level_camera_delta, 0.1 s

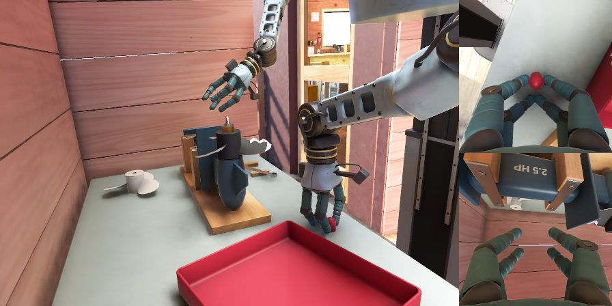R -50 113 894, -72 57 -39, 48 0 -88, 40, tips 19 -28 131, 19 28 131, -19 28 131, -19 -28 131. L 175 340 595, 3 100 -2, -67 1 -74, 19, tips 18 19 131, 19 -17 131, -19 -7 131, -19 7 131. Base. Camera 355, -2 29 96, 100 7 0

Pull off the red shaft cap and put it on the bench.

R500500500500500500501t500500500i500500500m500500500r500500500 L500500500500500500511t500508500i500493500m500490500r500512500 B500500500
